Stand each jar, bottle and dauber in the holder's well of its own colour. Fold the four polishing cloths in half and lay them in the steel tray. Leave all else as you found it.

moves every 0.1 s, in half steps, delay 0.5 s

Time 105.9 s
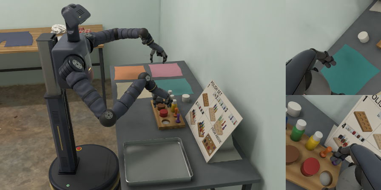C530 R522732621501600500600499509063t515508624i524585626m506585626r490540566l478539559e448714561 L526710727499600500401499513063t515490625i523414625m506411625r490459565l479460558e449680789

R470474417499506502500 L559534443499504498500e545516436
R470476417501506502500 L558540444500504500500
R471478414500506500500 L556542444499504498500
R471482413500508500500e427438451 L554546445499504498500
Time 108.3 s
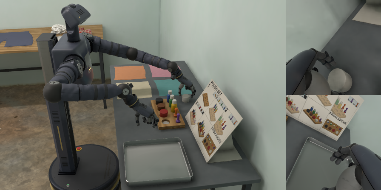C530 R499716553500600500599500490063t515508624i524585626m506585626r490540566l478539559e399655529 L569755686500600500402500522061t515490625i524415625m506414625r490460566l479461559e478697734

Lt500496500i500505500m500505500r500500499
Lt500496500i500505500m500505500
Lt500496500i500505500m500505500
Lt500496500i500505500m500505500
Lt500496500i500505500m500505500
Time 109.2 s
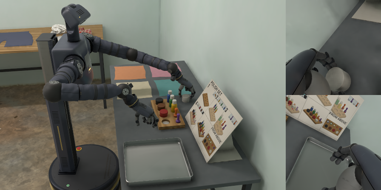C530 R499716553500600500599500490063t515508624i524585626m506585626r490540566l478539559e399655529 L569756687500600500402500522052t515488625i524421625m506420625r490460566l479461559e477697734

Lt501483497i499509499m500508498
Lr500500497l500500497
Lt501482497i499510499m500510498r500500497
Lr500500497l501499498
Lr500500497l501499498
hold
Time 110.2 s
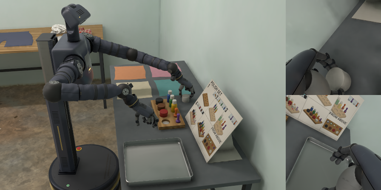C530 R499716553500600500599500490063t515508624i524585626m506585626r490540566l478539559e399655529 L569756687500600500402500522044t515484624i524425626m506425625r490460560l479460555e477697734

L498448499r499499498l500499499e507474517
L495436495502502499500e508468516
L490424484e508464514
L481420476500504500500r500498499l500499499
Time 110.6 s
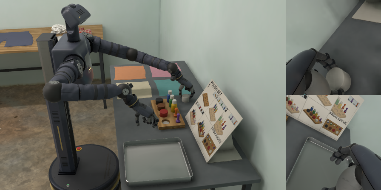C530 R499716553500600500599500490063t515508624i524585626m506585626r490540566l478539559e399655529 L569755686500600500402500522044t515484624i524425626m506425625r491459558l479460553e478697734

L474422465500506500500
L468430459500506500500
L462444450501508502500
L458458441501508502500
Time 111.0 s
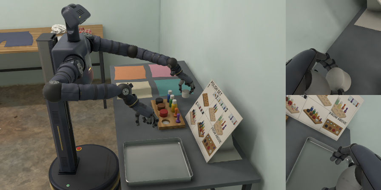C530 R499716553500600500599500490063t515508624i524585626m506585626r490540566l478539559e399655529 L568742685500600501403500523044t515484624i524425626m506425625r490458556l478459552e479691738

L452476434498510501500
L447488431500510500500
L445496432501512502500
L445498432501512502500e504498476
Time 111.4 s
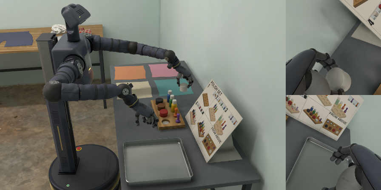C530 R499716553500600500599500490063t515508624i524585626m506585626r490540566l478539559e399655529 L562727676501600501404500527044t515484624i524425626m506425625r490457556l478458551e480686739

L447500431500512500500e504500474
L448498429500510500500e504498468
L452498426498510501500
L457500424498510501500
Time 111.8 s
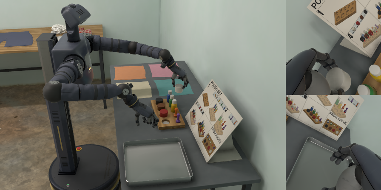C530 R499716553500600500599500490063t515508624i524585626m506585626r490540566l478539559e399655529 L551724662500600501406500535044t515484624i524425626m506425625r490457556l478458551e481686735

L459510424500510500500
L464520425500510500500
L469532428500510500500e496508445
L473540430500508500500e497492449
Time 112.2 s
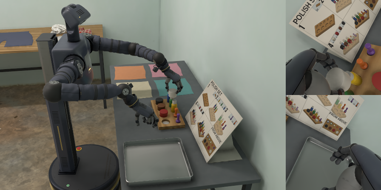C530 R499716553500600500599500490063t515508624i524585626m506585626r490540566l478539559e399655529 L540724646500600500409500542044t515484624i524425626m506425625r490457556l478458551e481686729

L479550437500506500500e497484451
L486560446500504500500e493496450
L492562463e489516459
L496558478e489526472
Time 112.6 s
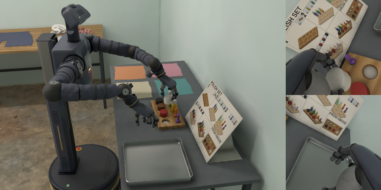C530 R499716553500600500599500490063t515508624i524585626m506585626r490540566l478539559e399655529 L532728630500600500413500549044t515484624i524425626m506425625r490457556l478458551e481687717

L499544490e489522490
L499530496
L500514500
hold
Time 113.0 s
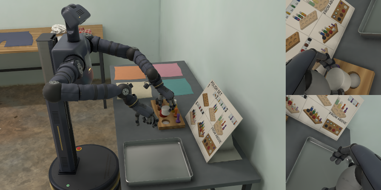C530 R499716553500600500599500490063t515508624i524585626m506585626r490540566l478539559e399655529 L529740618500600501414499551044t515484624i524425626m506425625r490457556l478458551e480687707

hold
hold
hold
L502500499
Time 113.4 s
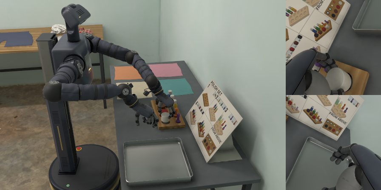C530 R499716553500600500599500490063t515508624i524585626m506585626r490540566l478539559e399655529 L529747617500600501414500551044t515484624i524425626m506425625r490457556l478458551e478691704

L504504499
L502508499
L502510499
L502510499
L500510500
L498510501
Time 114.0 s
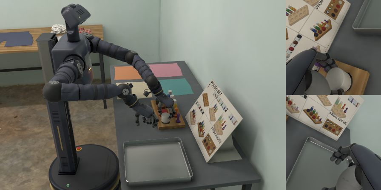C530 R499716553500600500599500490063t515508624i524585626m506585626r490540566l478539559e399655529 L530748617500600501414500551044t515484624i524425626m506425625r490457556l478458551e478691704

L498510501
L500510500
L500510500
L500508500
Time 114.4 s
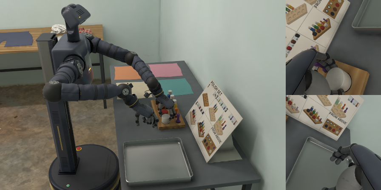C530 R499716553500600500599500490063t515508624i524585626m506585626r490540566l478539559e399655529 L530750617500600501414500551044t515484624i524425626m506425625r490457556l478458551e477692703

L501504502
hold
hold
L500500500
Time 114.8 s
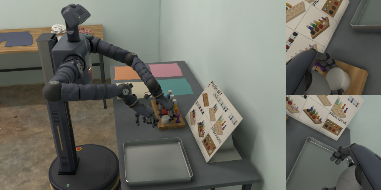C530 R499716553500600500599500490063t515508624i524585626m506585626r490540566l478539559e399655529 L530753617500600501414500551044t515484624i524425626m506425625r490457556l478458551e477693703

hold
hold
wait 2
L500500500
hold
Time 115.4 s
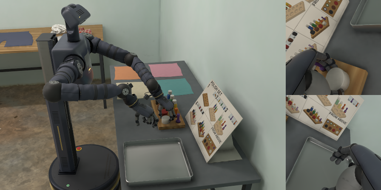C530 R499716553500600500599500490063t515508624i524585626m506585626r490540566l478539559e399655529 L530753617500600501414500551044t515484624i524425626m506425625r490457556l478458551e477693703

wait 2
Lt500489499i500506499m500505499
Lt500498500i500501500m500501500
Lt500501500i500499500m500499500
Lt500502500i500497500m500497500
Lt500503500i500496500m500496500
Lt500505500i500492500m500493500r500501501l500501501
Lt500505500m500494500r500501502
Lt500502500r500502506l501502505
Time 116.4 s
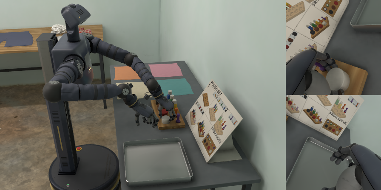C530 R499716553500600500599500490063t515508624i524585626m506585626r490540566l478539559e399655529 L530753617500600501414500551048t515486624i524424626m506424626r490457556l478458551e477693703

Lr500501504l501501504
Lr500501506l501501506
Lr500501505
Ll500501503
hold
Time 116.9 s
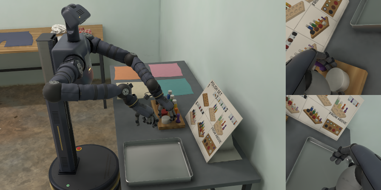C530 R499716553500600500599500490063t515508624i524585626m506585626r490540566l478539559e399655529 L530753617500600501414500551060t515491625i524416626m506417626r490458557l478459552e477693703

Lr500500501l500500501
hold
R500500506t500502500m500499500 L501494502
R499502519t501507500i499497500m500496499r500500498l501500499 L501482502
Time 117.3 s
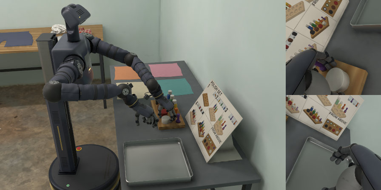C530 R499716553500600500599500490063t515508624i524585626m506585626r490540566l478539559e399655529 L530753617500600501414500551060t515491624i524416626m506416626r490459564l479461558e477693703

R495506536500502500500t500502500i499500500m500499500r500500499l501500500 L497468505
R494510555t500499500r500500501 L491450513498500501500
R492514572501502502500i500501500r500500501l500500501 L484440525
R490516581m500501500 L473444546500498500500
R489516586500502500500 L461454564500496500500e515480581
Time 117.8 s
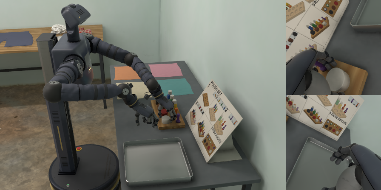C530 R499717555500600500599500490059t515510624i524584626m506584625r490540566l479539559e399656529 L530751617500600501414500551060t515491625i524416626m506416626r490460566l478461560e477693703

R490514589 L457462573500494500500e510482586
R491514591500502500500 L456472578501494502500e504488586
R491516591500504500500 L459478581501494502500
R490516589 L462484584
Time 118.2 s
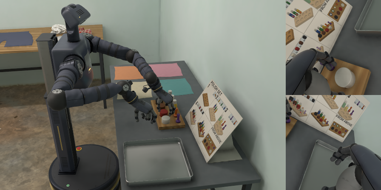C530 R497720569500600501599500488060t515510624i523584626m506584626r490540566l479539560e404671528 L526740622500600500414501551060t515491625i524416626m506416626r490460566l478461560e480689712

R490516589498502501500 L467492587501496502500
R490516589 L471498588501496502500
R490516589501502502500 L474500592502496501500e478494582
R490516589 L476502591e473492586
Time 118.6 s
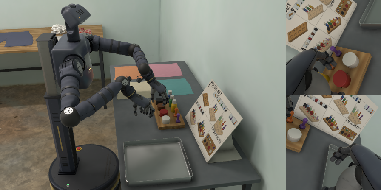C530 R495723588500600501599500486060t515509624i523584626m506584626r490540566l479539560e415695534 L517733638501600499412501547060t515491625i524416626m506416626r490460566l478461560e481686731

R488516590500502500500 L478504590501498502500e467492585
R488516588500504500500 L480504590501498502500
R490516587 L483504591501496502500
R490518589500502500500e554528579 L485506591
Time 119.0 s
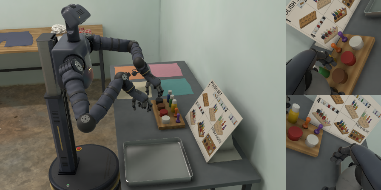C530 R493726607500600500599500485060t515509624i523584626m506584626r490540566l479539560e430709546 L511732657501600499410501544060t515491625i524416626m506416626r490460566l478461560e477686749

R491516591500502500500e566494561 L487508590500498500500
R490514589e580456545 L489510592
R490516587500502500500e584438544 L491512591
R491516583501502502500e574444553 L492512587501498502500
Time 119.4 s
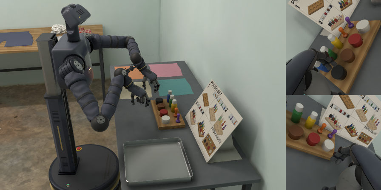C530 R490730626500600501598500482060t515509624i523584626m506584626r490540566l479539560e443719562 L506732676500600500409501542060t515491625i524416626m506416626r490460566l478461560e469685767

R490514573501502502500e558456557 L493512576
R492510558e542470551 L497512561
R494506541e527482538 L499508544
R496504526e515490525 L499504527
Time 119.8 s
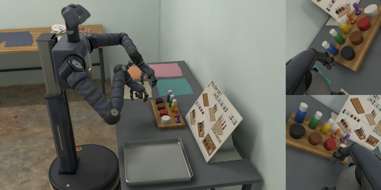C530 R488733645501600500598500481060t515509624i523584626m506584626r490540566l479539560e459713574 L504735696501600499409501542060t515491625i524416626m506416626r490460566l478461560e455684784

R499502511e506492509
Re501498502 L501500502
R499500498500502500500
R500500500 L500500500
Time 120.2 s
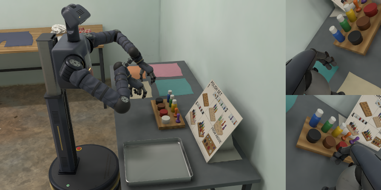C530 R486736658500600500598500480060t515509624i523584626m506584626r490540566l479539560e468706584 L503737710500600499409500541060t515491625i524416626m506416626r490460566l478461560e444681792

hold
B500500503
B500500512
B500500528
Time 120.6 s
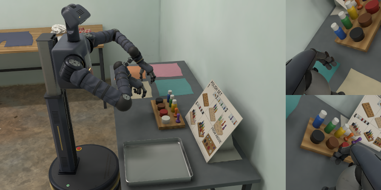C530 R486736659500600500598500479060t515509624i523584626m506584626r490540566l479539560e469705586 L503737711500600499409500541060t515491625i524416626m506416626r490460566l478461560e443681793

L499500502 B500500545
R499498504500498500500 B500500558
L499500504 B500500566
L498500502 B500500570
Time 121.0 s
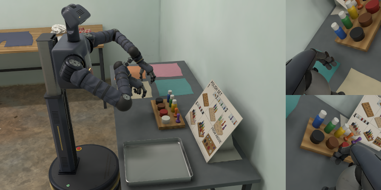C530 R486736660500600500598500480060t515509624i523584626m506584626r490540566l479539560e470705587 L502737712500600500408500540060t515491625i524416626m506416626r490460566l478461560e441681794

R500500500 L498500500500498500500 B500500569
B500500564
B500500555
R500500498 B500500543
